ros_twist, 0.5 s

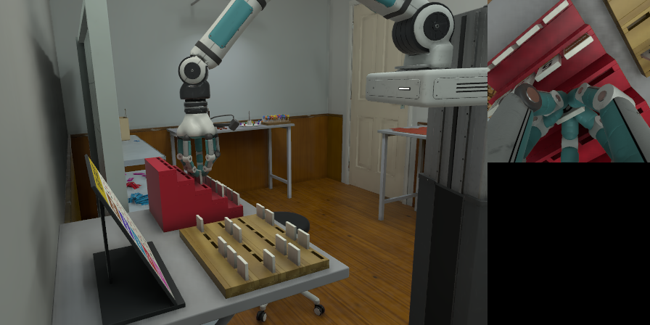R 660 43 104, 0 5 -100, 93 37 2, 13, tips 0 -13 145, 12 -6 146, 8 13 146, -8 13 146, -12 -6 146. Camera 596 967 324, -5 -98 -22, -100 6 -3

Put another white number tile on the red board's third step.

twist: {linear: {x: -0.001, y: 0.004, z: -0.005}, angular: {x: -0.07, y: -0.03, z: 0.00}}
gripper: {position: 0.000}
thumb: {thumb_x: 0.000, thumb_y: 0.000, thumb_z: 0.000}
index: {index_x: 0.000, index_y: 0.000, index_z: 0.000}
middle: {middle_x: 0.000, middle_y: 0.000, middle_z: 0.000}
ring: {ring_x: 0.000, ring_y: 0.000, ring_z: 0.000}
little: {little_x: 0.000, little_y: 0.000, little_z: 0.000}
